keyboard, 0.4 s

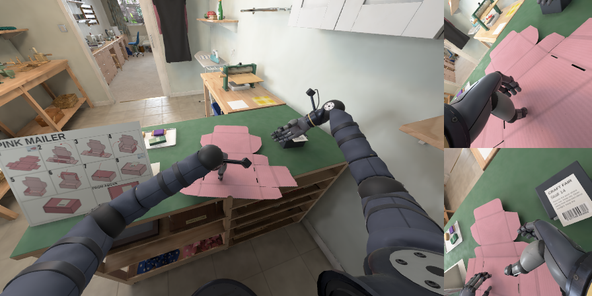R 248 405 551, -90 38 -19, 16 72 68, 86, tips 14 -4 124, 21 97 126, 4 97 125, -13 97 122, -28 97 106. L 0 493 392, 0 100 0, -16 0 -99, 39, tips 15 -19 124, 21 -74 125, 4 -74 125, -13 -75 122, -27 -77 109. Base. Head -14 42. Camera 547, 0 67 74, 100 0 0

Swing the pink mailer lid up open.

L> f49 s4
